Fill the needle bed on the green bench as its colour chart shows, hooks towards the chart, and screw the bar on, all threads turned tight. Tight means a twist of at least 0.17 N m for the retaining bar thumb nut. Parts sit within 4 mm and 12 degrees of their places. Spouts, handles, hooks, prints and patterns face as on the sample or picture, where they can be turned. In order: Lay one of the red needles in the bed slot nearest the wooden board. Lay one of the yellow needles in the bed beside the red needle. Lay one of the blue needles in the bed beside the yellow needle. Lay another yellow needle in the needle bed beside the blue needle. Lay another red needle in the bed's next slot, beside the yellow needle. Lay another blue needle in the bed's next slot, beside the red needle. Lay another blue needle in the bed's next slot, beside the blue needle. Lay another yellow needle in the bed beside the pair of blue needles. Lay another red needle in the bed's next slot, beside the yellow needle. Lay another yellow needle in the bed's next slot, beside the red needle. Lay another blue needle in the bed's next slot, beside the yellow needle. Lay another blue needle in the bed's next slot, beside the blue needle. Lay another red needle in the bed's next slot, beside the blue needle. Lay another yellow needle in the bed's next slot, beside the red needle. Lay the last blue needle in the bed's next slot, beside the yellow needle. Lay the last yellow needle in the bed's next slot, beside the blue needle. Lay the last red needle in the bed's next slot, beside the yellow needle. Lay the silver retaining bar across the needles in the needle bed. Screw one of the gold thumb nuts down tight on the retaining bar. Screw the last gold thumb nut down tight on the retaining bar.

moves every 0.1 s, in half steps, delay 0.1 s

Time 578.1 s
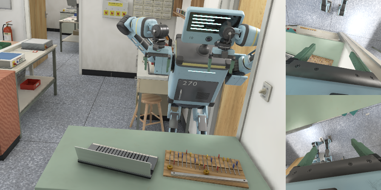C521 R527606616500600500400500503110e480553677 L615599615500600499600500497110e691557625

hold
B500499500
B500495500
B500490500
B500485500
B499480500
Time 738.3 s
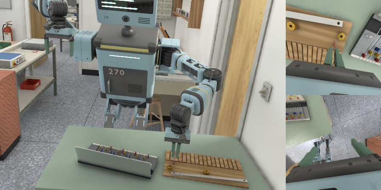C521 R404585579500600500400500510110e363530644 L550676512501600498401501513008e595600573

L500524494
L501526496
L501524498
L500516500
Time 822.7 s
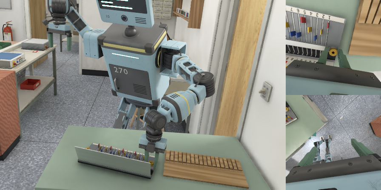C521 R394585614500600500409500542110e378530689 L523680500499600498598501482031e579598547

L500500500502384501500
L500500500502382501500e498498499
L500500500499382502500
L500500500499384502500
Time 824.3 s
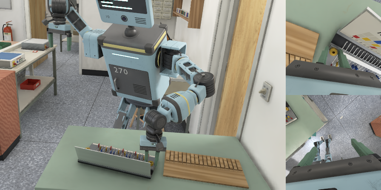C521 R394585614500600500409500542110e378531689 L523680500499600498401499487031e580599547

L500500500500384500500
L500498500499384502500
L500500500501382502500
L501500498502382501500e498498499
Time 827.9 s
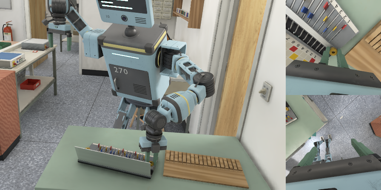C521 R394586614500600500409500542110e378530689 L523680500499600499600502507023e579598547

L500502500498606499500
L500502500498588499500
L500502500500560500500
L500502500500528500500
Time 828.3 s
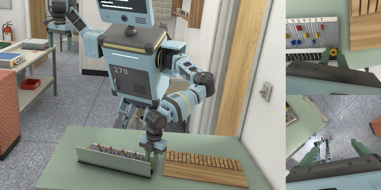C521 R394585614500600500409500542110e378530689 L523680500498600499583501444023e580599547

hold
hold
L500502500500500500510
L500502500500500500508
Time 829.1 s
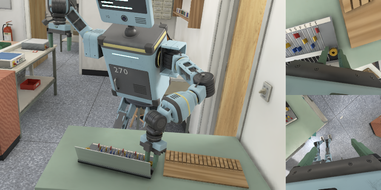C521 R394585614500600500409500542110e378530689 L523680500498600499575501434031e580599547

L500500500500432500500
L500498500500406500500
L500498500500392500500
L500500500502386501500
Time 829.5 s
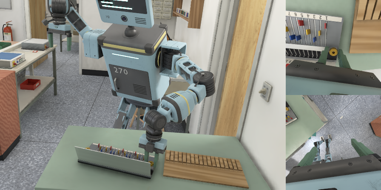C521 R394585614500600500409500542110e378531689 L523680500499600498596501472031e580598547

L500502500501382502500
L500500500499382502500e500498500
L500500500500384500500
L498498499500382500500
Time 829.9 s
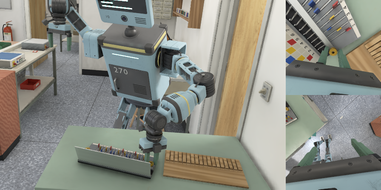C521 R394585614500600500409500542110e378530689 L523680500499600498584502554031e580598547

L500502500502382501500
L501500498499384502500e502496501
L502500501499384502500
L500498500500382500500
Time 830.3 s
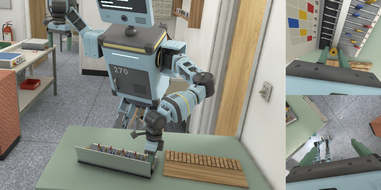C521 R394586614500600500409500542110e378530689 L523680500499600499514502599031e579599547

L500500500502382501500
L500500500500382500500
L502500501500382500500e502496501
L500500500499384502500
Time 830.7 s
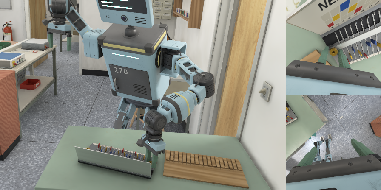C521 R394585614500600500409500542110e378530689 L523680500499600499425500567031e580599547

L498500499499384502500
L500500500500384500500
L500500500500382500500e498496499
L500500500500382500500
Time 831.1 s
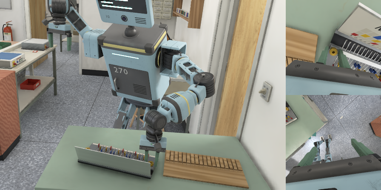C521 R394585614500600500409500542110e378530689 L523680500499600498400499498031e580599547

L500500500500384500500
L500500500500384500500
L501500498499382502500
L500500500499382502500e499496498
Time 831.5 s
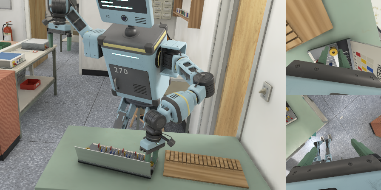C521 R394585614500600500409500542110e378530689 L523680500499600498437498422031e579599547

L502500501500386500500
L498498499500404500500
L500500500499424502469
L500500500500456500500
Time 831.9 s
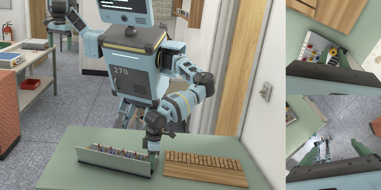C521 R394585614500600500409500542110e378531689 L523680500499600498513498401031e579599547

hold
hold
L501500498500506500500
L501500498500534500500
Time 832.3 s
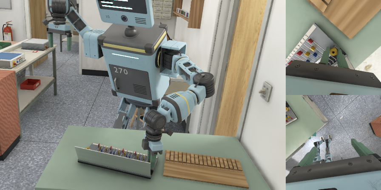C521 R394585614500600500409500542110e378531689 L523680500500600498532499405023e580599547

L501500498500566500500
L501500498500594500500
L501500498500610500500e500494500
L500500500500616500500
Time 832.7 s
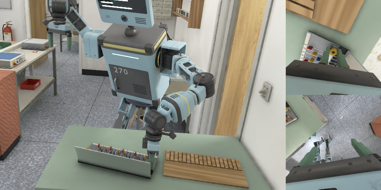C521 R394585614500600500409500542110e378531689 L523680500499600498489498401023e580599547

L500500500501618498500
L500500500501618498500
L500500500501618498500
L500500500501616498500e498494499
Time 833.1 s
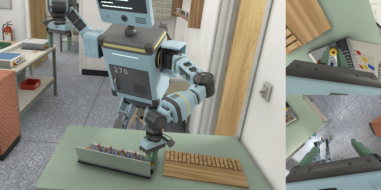C521 R394585614500600500409500542110e378530689 L523680500499600498418498443023e580599547

L500500500501616498500
L500500500499618498500
L502500501499618498500
L502500501499618498500
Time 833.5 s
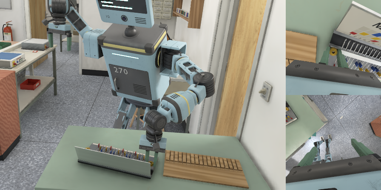C521 R394585614500600500409500542110e378530689 L522680500498600499403499526023e579599547

L502500501499618498500e497494497
L502500501499616498500
L502500501498616499500
L502500501498618499500
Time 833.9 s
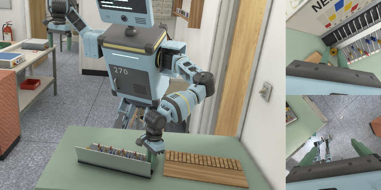C521 R394586614500600500409500542110e378531689 L522680500499600499457500590023e579598547

L502500501498618499500
L502500501498616499500e497496497
L502500501498616499500
L502500501498616499500
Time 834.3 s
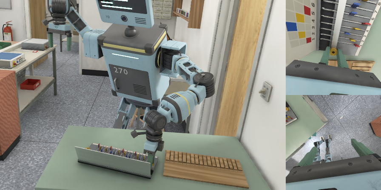C521 R394585614500600500409500542110e378531689 L522680500498600499541501591023e579598547

L500500500498618499500
L500500500498618499500
L500500500498618499500e500494500
L500500500498616499500
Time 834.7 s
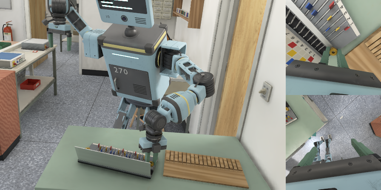C521 R394585614500600500409500542110e378530689 L522680500499600499596501528023e579599547

L500500500498614499500
L500500500498598499500
L500500500498576499500
L500500500500546500500
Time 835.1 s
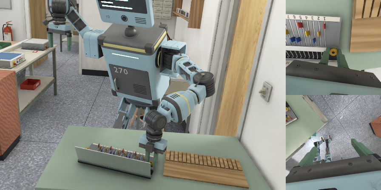C521 R394585614500600500409500542110e378530689 L523680500498600499587501451023e580598547

L500500500500520500500
hold
hold
L500500500500502500510
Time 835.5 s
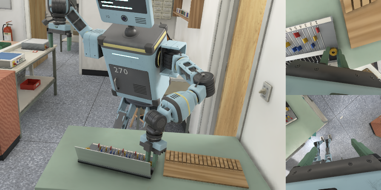C521 R394585614500600500409500542110e378530689 L523680500498600498576500435023e580599547

L500500500500502500507
hold
hold
L500490500
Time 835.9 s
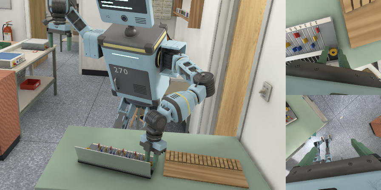C521 R394585614500600500409500542110e378530689 L523680500498600498576500435030e580599547

L500474500
L498456499
L497440503500498500500
L493430510500494500509e510464501
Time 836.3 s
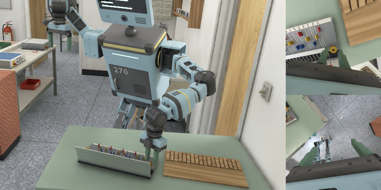C521 R394585614500600500409500542110e378530689 L522675500498600498576500434030e581596547

L483430524501486498500
L469438541501476498518
L456448558502468499500
L449458569502462499519
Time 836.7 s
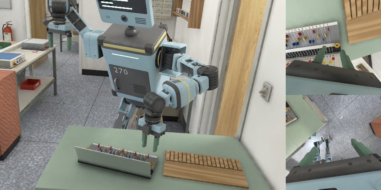C521 R394585614500600500409500542110e378531689 L519660505499600498582500443053e583590548

L446464574502460499500
L453470563502464499509
L465480548502472501500
L479488529500484500500
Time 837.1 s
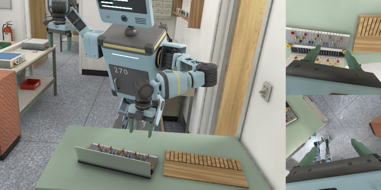C521 R394585614500600500409500542110e378531689 L508652520500600499594500467080e580586547

L490494512500494500500
hold
hold
hold
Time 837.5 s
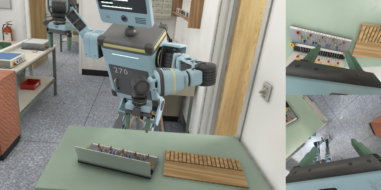C521 R394585614500600500409500542110e378531689 L505650524500600499597500474080e579586546

hold
hold
hold
hold
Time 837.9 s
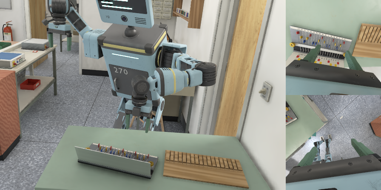C521 R394585614500600500409500542110e378531689 L505651523500600500597500474080e579586546

hold
hold
hold
hold
